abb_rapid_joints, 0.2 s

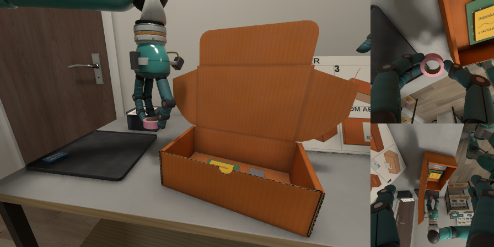R joints 92 84 -53 90 124 -88 -148, 506 -266 271, -1 50 -87, -100 -1 1, 126, tips 0 -75 146, 12 74 147, -12 74 147. L joints 97 54 -67 96 -91 93 -65, 515 141 124, 0 2 -100, -61 -79 -1, 33, tips 0 27 145, 12 -21 146, -12 -25 147. Torso joints 430. Base. Head 10 19. Camera 195 16 228, 93 16 -32, 17 -99 0
T_ROB_R: MoveAbsJ [92.0,83.9,-53.5,90.2,123.9,-87.6,-147.8], vmax, fine, tool0;
T_ROB_R: g_MoveTo 126.1;
T_ROB_R: Set_thumb [0.0,-75.0,145.5];
T_ROB_R: Set_index [11.5,74.0,146.5];
T_ROB_R: Set_middle [-11.5,73.8,146.7];
T_ROB_L: MoveAbsJ [96.6,54.1,-66.9,96.2,-91.5,92.8,-64.6], vmax, fine, tool0;
T_ROB_L: g_MoveTo 33.0;
T_ROB_L: Set_thumb [0.0,27.0,145.1];
T_ROB_L: Set_index [11.5,-21.1,146.0];
T_ROB_L: Set_middle [-11.5,-25.0,146.6];
Set_torso [430.4];
Set_base [0.0,0.0,0.0];
Set_head [9.8,18.9];

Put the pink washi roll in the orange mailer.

T_ROB_R: Set_thumb [0.0,-74.9,145.6];
T_ROB_R: Set_index [11.5,73.7,146.2];
T_ROB_R: Set_middle [-11.5,73.6,146.8];
T_ROB_L: MoveAbsJ [98.5,47.3,-67.5,95.1,-92.1,93.6,-50.8], vmax, fine, tool0;
T_ROB_L: g_MoveTo 18.1;
T_ROB_L: Set_thumb [0.0,16.1,142.2];
T_ROB_L: Set_index [11.5,-16.3,144.6];
T_ROB_L: Set_middle [-11.5,-15.1,143.8];
Set_base [0.0,-0.1,0.0];
